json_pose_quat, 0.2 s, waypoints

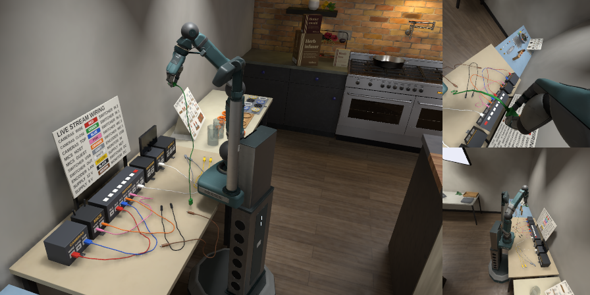R 237 229 1524, 34 -26 -90, -2 96 -28, 7, tips 15 32 124, 15 61 125, 7 45 62. Base. Camera -773 1423 2043, 47 -75 -48, -84 -54 3
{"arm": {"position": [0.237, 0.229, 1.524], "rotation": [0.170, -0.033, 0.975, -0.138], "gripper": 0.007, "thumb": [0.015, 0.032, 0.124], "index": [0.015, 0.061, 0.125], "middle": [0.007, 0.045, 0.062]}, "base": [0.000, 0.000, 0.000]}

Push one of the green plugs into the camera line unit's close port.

{"arm": {"position": [0.198, 0.269, 1.479], "rotation": [0.153, -0.120, 0.968, -0.162], "gripper": 0.000, "thumb": [0.019, 0.057, 0.114], "index": [0.020, 0.036, 0.114]}}
